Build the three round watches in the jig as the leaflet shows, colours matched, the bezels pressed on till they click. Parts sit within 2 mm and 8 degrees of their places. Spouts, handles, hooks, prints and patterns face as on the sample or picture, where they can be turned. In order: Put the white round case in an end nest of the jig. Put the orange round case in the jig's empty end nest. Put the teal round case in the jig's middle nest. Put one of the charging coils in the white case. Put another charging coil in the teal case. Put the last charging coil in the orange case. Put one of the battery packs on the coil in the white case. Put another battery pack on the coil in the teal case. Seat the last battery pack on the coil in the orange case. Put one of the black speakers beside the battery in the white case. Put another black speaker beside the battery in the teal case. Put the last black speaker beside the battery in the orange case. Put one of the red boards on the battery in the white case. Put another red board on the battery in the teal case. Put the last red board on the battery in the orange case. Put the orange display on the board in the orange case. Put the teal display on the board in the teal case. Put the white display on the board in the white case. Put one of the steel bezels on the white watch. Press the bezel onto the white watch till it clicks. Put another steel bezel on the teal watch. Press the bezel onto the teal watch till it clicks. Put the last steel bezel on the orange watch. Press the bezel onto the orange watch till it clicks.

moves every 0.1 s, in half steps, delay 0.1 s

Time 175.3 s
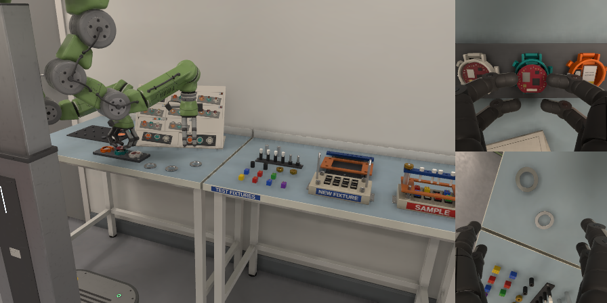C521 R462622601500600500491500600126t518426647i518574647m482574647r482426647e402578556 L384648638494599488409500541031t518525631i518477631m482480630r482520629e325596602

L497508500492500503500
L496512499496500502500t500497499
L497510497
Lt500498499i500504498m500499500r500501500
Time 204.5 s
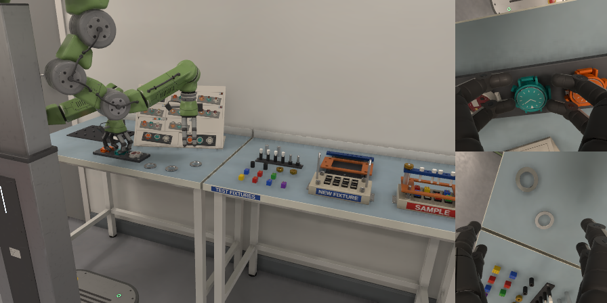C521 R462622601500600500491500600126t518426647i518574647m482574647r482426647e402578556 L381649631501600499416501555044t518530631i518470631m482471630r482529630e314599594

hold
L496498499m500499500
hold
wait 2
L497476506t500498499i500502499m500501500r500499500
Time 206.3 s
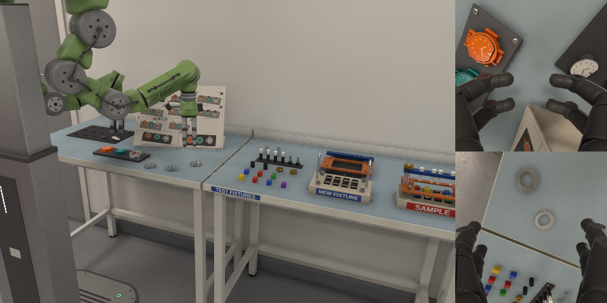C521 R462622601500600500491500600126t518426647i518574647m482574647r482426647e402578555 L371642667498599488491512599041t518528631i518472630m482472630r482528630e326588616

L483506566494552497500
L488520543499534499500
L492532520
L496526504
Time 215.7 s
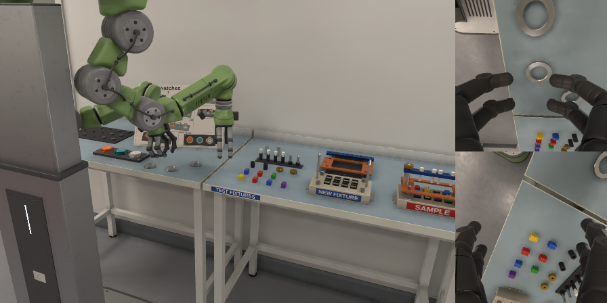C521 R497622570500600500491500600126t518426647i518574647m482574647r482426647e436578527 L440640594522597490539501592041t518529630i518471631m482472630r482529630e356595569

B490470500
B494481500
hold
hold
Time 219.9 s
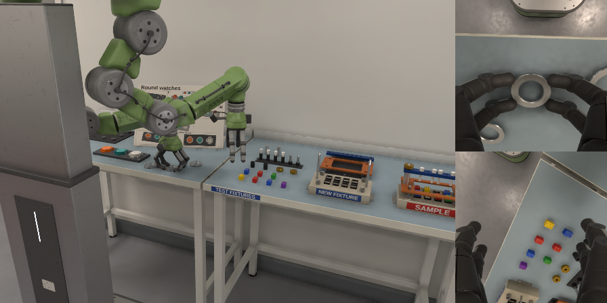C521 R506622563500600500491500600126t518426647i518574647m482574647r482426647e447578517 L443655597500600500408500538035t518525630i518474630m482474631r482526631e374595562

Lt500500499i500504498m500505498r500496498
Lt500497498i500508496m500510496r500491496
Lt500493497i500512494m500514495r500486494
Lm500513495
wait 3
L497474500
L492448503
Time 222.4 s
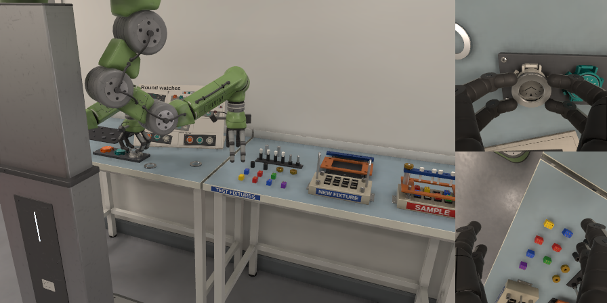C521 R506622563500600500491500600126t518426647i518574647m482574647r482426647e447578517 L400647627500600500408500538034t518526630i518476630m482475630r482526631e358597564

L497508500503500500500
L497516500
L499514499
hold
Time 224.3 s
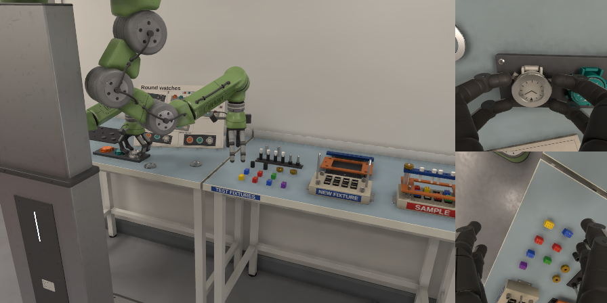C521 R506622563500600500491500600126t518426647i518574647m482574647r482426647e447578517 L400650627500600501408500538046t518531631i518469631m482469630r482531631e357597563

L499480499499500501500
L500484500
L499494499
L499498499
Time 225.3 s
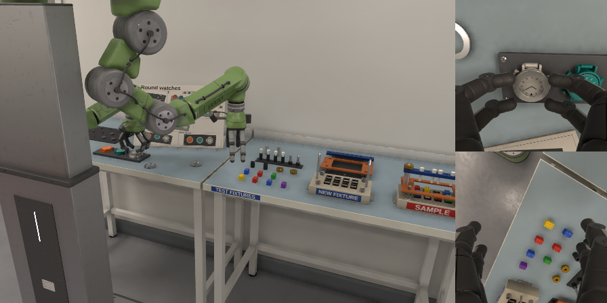C521 R506622563500600500491500600126t518426647i518574647m482574647r482426647e447578517 L400647627499600500408499538033t518525631i518476631m482476631r482524631e358597564

Lt500497500r500499499
Lt500501497i500509496m500509496r500490495
Lt500503500i500502500m500502500r500498500
Lt501500500
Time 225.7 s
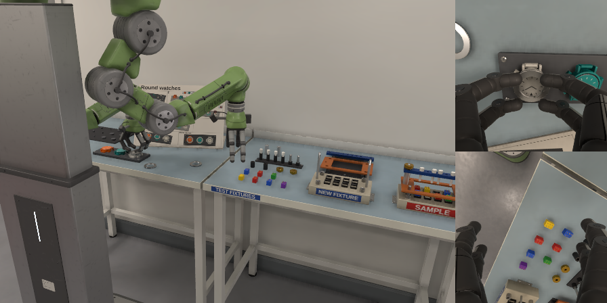C521 R506622563500600500491500600126t518426647i518574647m482574647r482426647e447578517 L400647627499600500408499538019t518518630i518483630m482483630r482516630e358597564

Lt500491497i500510495m500510495r500491496
L499500499t500498501i500499501m500499501r500502501
L499508499t500499501
L497516497
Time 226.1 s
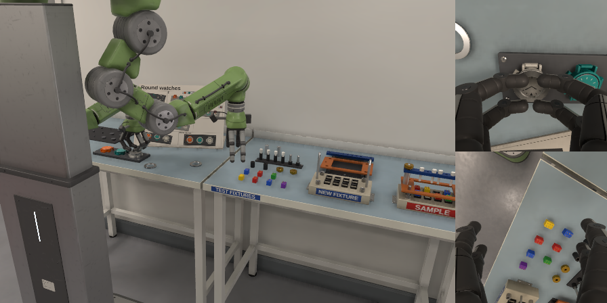C521 R506622563500600500491500600126t518426647i518574647m482574647r482426647e447578517 L400647627499600500408499538010t518515629i518489629m482488628r482511629e358597564

L497520497
L497518497
L497526497t500501501
L496532496i500498501
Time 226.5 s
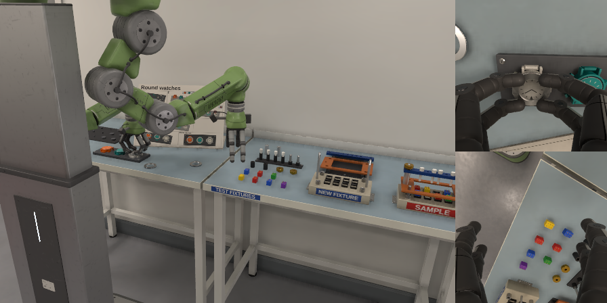C521 R506621562500600500491500600126t518426647i518574647m482574647r482426647e447578517 L400649627500600501408499538014t519516629i518485629m482485629r482515629e358597564

L496532496i500498502m500498502
L496528496r500501503
L496514499t500500501i500500501m500501501r500499501
L496498499t500497500i500505499m500505499r500495499
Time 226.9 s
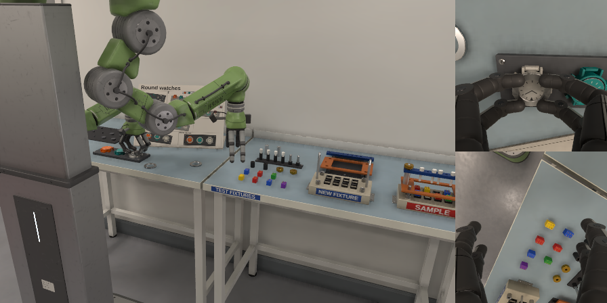C521 R506621562500600500491500600126t518426647i518574647m482574647r482426647e447578517 L400650627500600502408500538015t519516628i518485628m482485629r482515629e358597563

L497486500t500494498i500509496m500509496r500491496
L500476500i500508497m500508497r500492497
L499478499t500503502i500495503m500495503r500505503
hold
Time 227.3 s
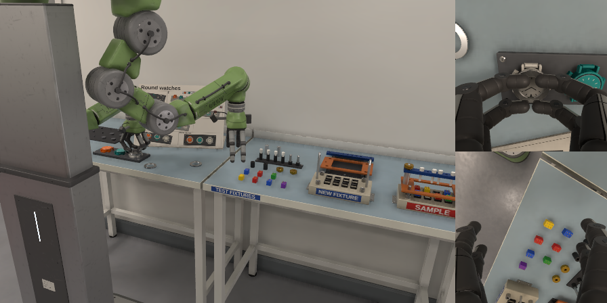C521 R506622563500600500491500600126t518426647i518574647m482574647r482426647e447578517 L401647627500600500408499538002t519511627i518492626m482492626r482508626e358597564

hold
hold
hold
L504482493t500501500i500498500m500498500r500502500
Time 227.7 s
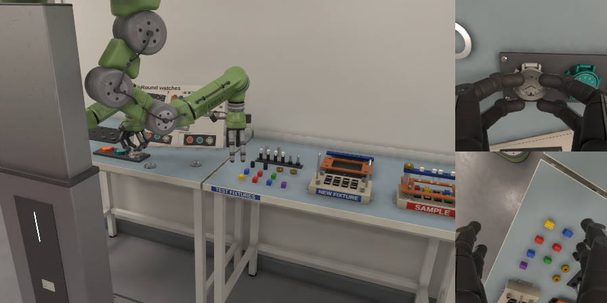C521 R506622563500600500491500600126t518426647i518574647m482574647r482426647e447578517 L400646627499600500408499538015t519516630i518484630m482485631r482516631e358596564

L512468481t500507500i500493500m500493500r500507500
L532474459t500512502i500488500m500488500r500512500
L549490439t500513501i500487500m500487500r500513500
L558498428t500509501
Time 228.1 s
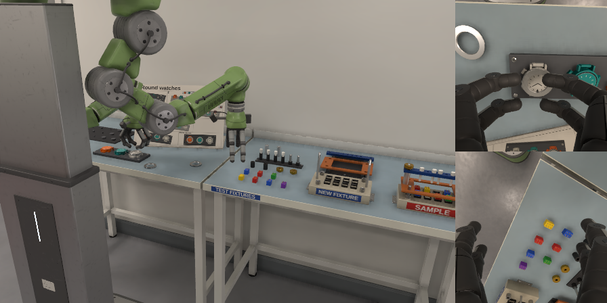C521 R506622563500600500491500600126t518426647i518574647m482574647r482426647e447578517 L404642623500600501408499538028t519522631i518478630m482479631r482522631e358596563

L559500427m500495500
L555508431
L549516439t500500499
L531524463
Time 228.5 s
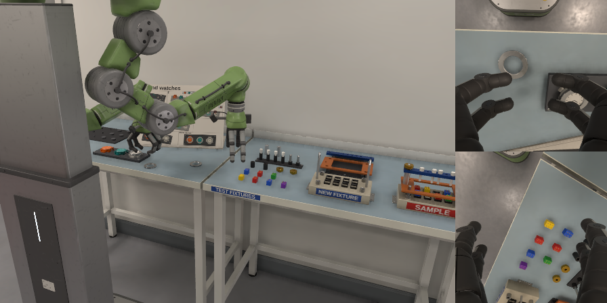C521 R506622563500600500491500600126t518426647i518574647m482574647r482426647e447578517 L416642609499600501408499538046t519531632i518470630m482470631r482530631e360597559

L512530484
L501522496
L497508500
hold
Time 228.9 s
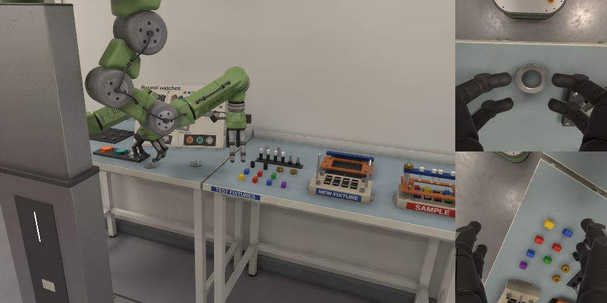C521 R506622563500600500491500600126t518426647i518574647m482574647r482426647e447578517 L421648604499600500408499538046t519531631i518469630m482469631r482531631e360598558

hold
L497512497499500499500
L497524497
L497528497500500497500
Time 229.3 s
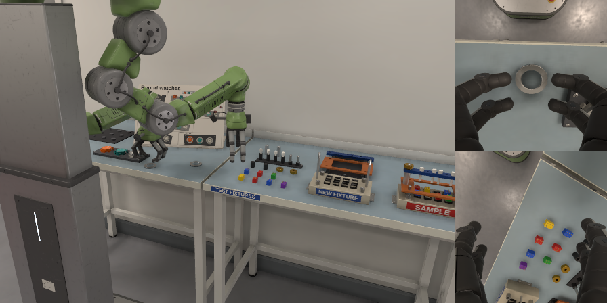C521 R506622563500600500491500600126t518426647i518574647m482574647r482426647e447578517 L420649604500600500408500538046t519531631i518469630m482469631r482531631e360598558

L497522497
L497518497
L499516499
L499510499
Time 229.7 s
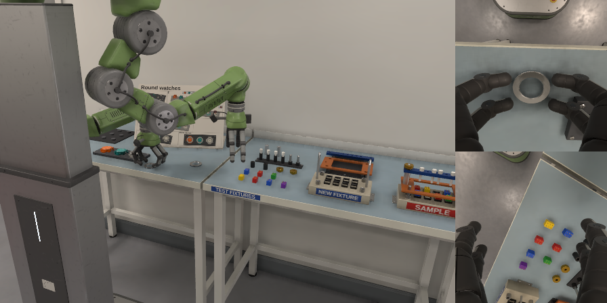C521 R506622563500600500491500600126t518426647i518574647m482574647r482426647e447578517 L420654603501600500408501538046t519531631i518469630m482469631r482531631e359599557

L499504499
hold
hold
Lt500499500i500503500m500503500r500497500
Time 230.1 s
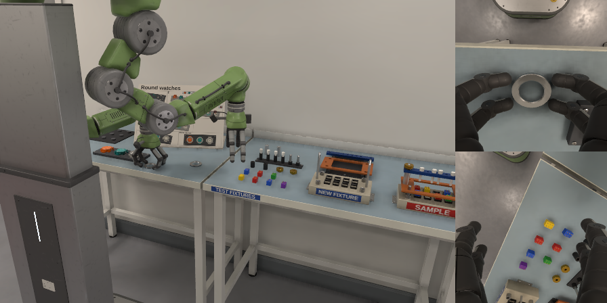C521 R506622563500600500491500600126t518426647i518574647m482574647r482426647e447578517 L420655604501600500408501538046t519531631i518469630m482469631r482531631e359599557

Lt500493500i500505500m500505500r500495500
Lm500505500r500495500
Li500505500m500505500r500495500
Lt500498500i500505500m500505500r500495500
Lt500503500i500501500m500501500r500499500
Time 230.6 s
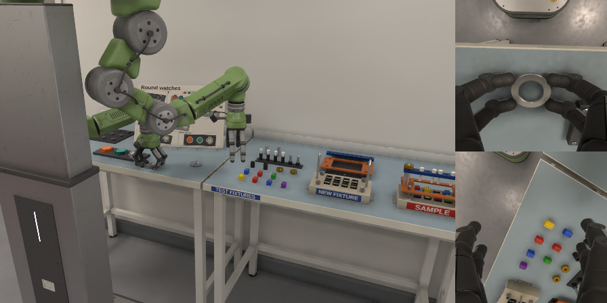C521 R506622563500600500491500600126t518426647i518574647m482574647r482426647e447578517 L420655604501600500408501538034t519525631i518475630m482474631r482526631e359599557

Lt500500498i500504498m500506497r500495497
Lt500496497i500509496m500510495r500489495
Lt500493497i500512495m500513494r500486494
hold
Lt500495498i500510496m500511495r500488495
Lt500496499i500508497m500509497r500490496
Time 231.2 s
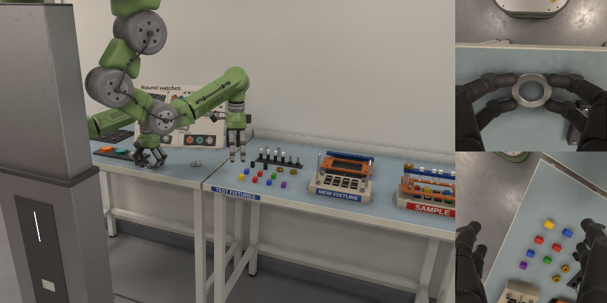C521 R506622563500600500491500600126t518426647i518574647m482574647r482426647e447578517 L420655603501600500408501538033t519526630i518476630m482475630r482526631e359599557

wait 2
L499476499m500509496
L494452503
L479434516t500496498m500510496r500489495
L462436530t500495498i500510496m500511496r500488495
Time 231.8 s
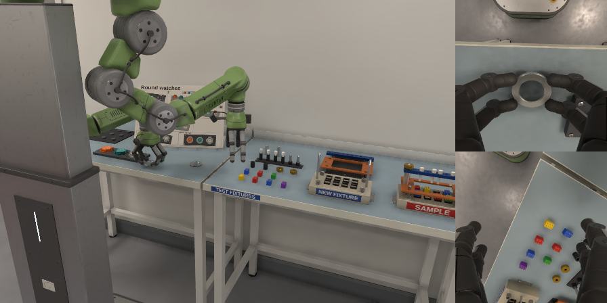C521 R506622563500600500491500600126t518426647i518574647m482574647r482426647e447578517 L420651604501600500408501538033t519525630i518476630m482475630r482526631e359598557

L442456548t500494497i500511495m500512495r500486494
L429482559m500513494
L422496564
L422498564500500503500
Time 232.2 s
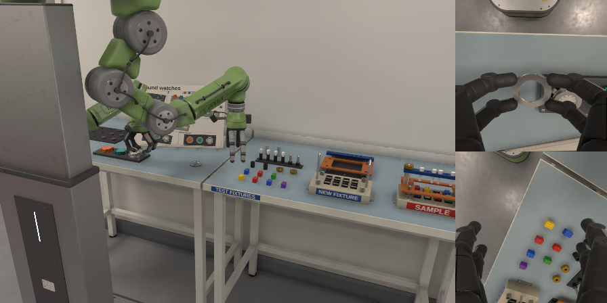C521 R506622563500600500491500600126t518426647i518574647m482574647r482426647e447578517 L407642614501600500408501538033t519525630i518476630m482475631r482526631e356597559

L420500563
L423500562
L425504561
L430510555
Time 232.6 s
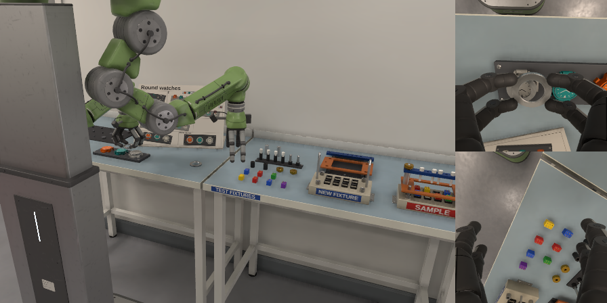C521 R506622563500600500491500600126t518426647i518574647m482574647r482426647e447578517 L393642626501600499408501538033t519525630i518476630m482475630r482526631e355596561

L453522536
L479532516
L494522503t499495498i500510496m500511495r500487495
Lt499497499i500508497m500509497r500489496
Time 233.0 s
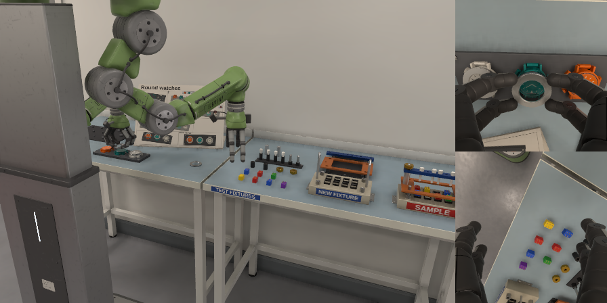C521 R506622563500600500491500600126t518426647i518574647m482574647r482426647e447578517 L383646634500600499408501538033t519525630i518476630m482475630r482526631e354596564

L500500497
Lt500496498
L499502499m500509496r500490496
L501510499
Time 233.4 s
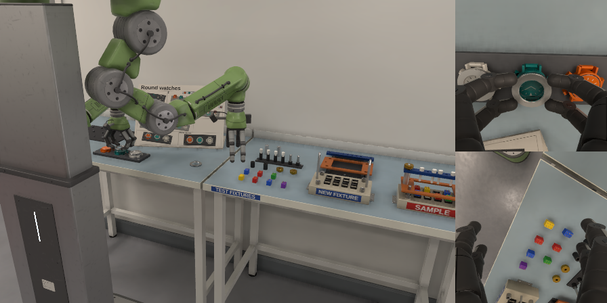C521 R506622563500600500491500600126t518426647i518574647m482574647r482426647e447578517 L383647634500600500408500538034t518526630i518476630m482475631r482526631e354597564

L501516499
L500512500501500499500
L499504499
hold
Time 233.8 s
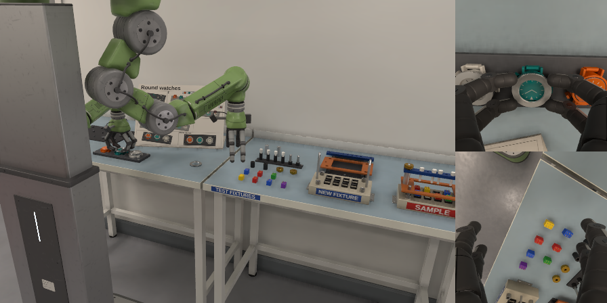C521 R506622563500600500491500600126t518426647i518574647m482574647r482426647e447578517 L383650634501600500408501538033t519526630i518476630m482475631r482526631e354597563

hold
Lt500497498i500506497m500507497r500492497
Lt500499499i500502499m500502499r500497499
Lt500501500i500499500m500499500r500501500
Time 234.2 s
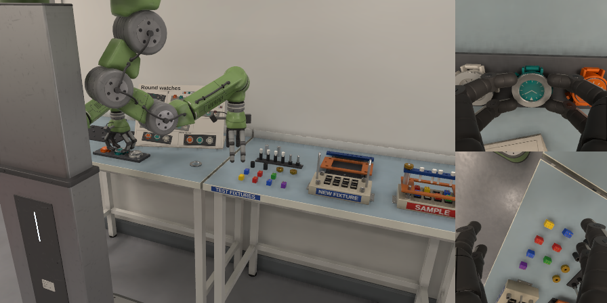C521 R506622563500600500491500600126t518426647i518574647m482574647r482426647e447578517 L383650634501600500408501538034t519526630i518476630m482475631r482526631e354597563

Lt500502500
Lt500503500i500497500m500497500r500503500
Lt500503500i500497500m500497500r500503500
Lt500503500i500495500m500495500r500504500
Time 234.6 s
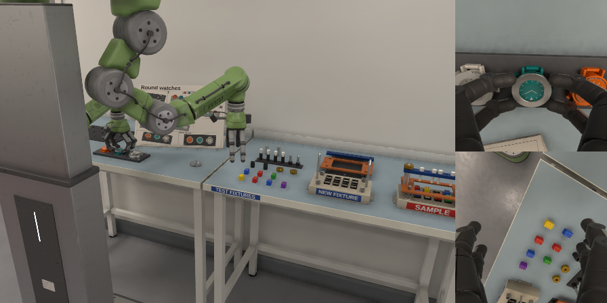C521 R506622563500600500491500600126t518426647i518574647m482574647r482426647e447578517 L383650634501600500408501538039t519529630i518474630m482473631r482528631e354597563

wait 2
Lt500501501
hold
Li500499501
hold
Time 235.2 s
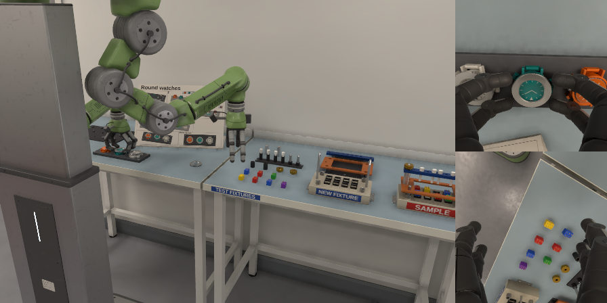C521 R506622563500600500491500600126t518426647i518574647m482574647r482426647e447578517 L383650634501600500408501538046t519531631i518469631m482469631r482531631e354597563

hold
L499488499
L499480499
L499482499
L499492499499500501500
hold
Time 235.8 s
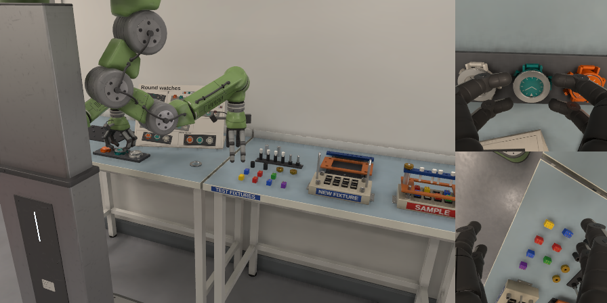C521 R506622563500600500491500600126t518426647i518574647m482574647r482426647e447578517 L383647634501600500408501538046t519531631i518469631m482469631r482531631e354597564

hold
Lt500499500i500503500m500503500r500497500
Lt500493500i500509500m500509500r500491500
Lt500490500i500513500m500512500r500488500
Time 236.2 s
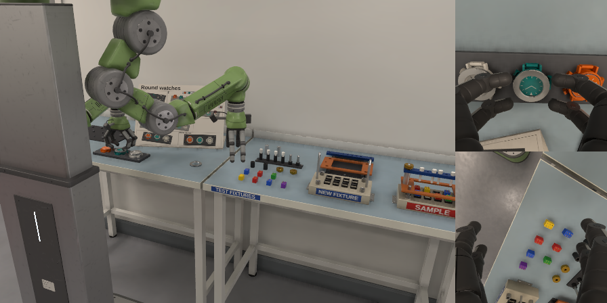C521 R506622563500600500491500600126t518426647i518574647m482574647r482426647e447578517 L383647634500600500408500538044t519531631i518471631m482471631r482530631e354597564

Lt500488500i500512500m500512500r500488500
Lt500491500i500506500m500505500r500494500
Lt500502499i500502499m500501499r500499499
Lt500500497i500510495m500510495r500490495
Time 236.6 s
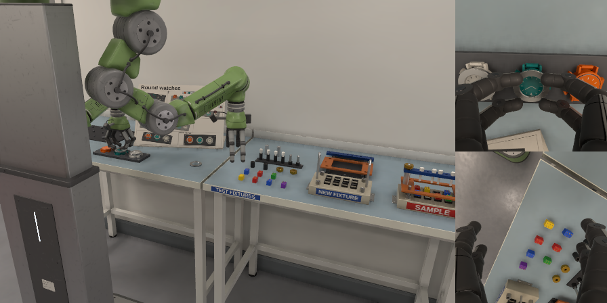C521 R506622563500600500491500600126t518426647i518574647m482574647r482426647e447578517 L383647634500600500408500538020t519518631i518483631m482482631r482518631e354597564

Lt500502500i500501500m500502500r500498500
Lt500496501
Lt500494499i500506498m500506498r500493498
L499500499t500487494i500517490m500517490r500483490
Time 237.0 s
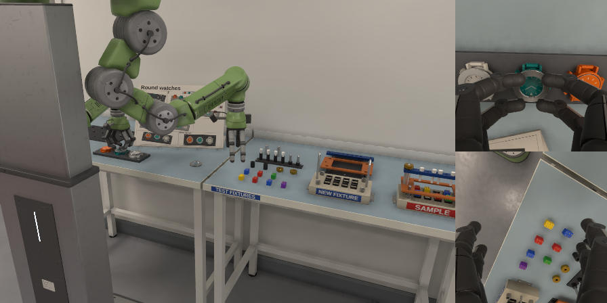C521 R506622563500600500491500600126t518426647i518574647m482574647r482426647e447578517 L383647634500600500408500538014t519517630i518486630m482486630r482514630e354597564

L500508497t500499501i500498501m500498501r500502501
L500516497
L497518497
L497518497t500502501
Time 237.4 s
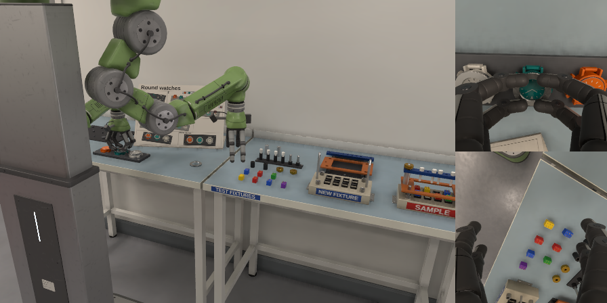C521 R506622563500600500491500600126t518426647i518574647m482574647r482426647e447578517 L383649634500600500408500538011t519514630i518487630m482487629r482513629e354597564

L497526494t500503501i500496501r500504501
L497530494m500496502r500505502
L496530496t500503503i500495503m500496503r500505503
L496526496t500503504m500495504r500505504
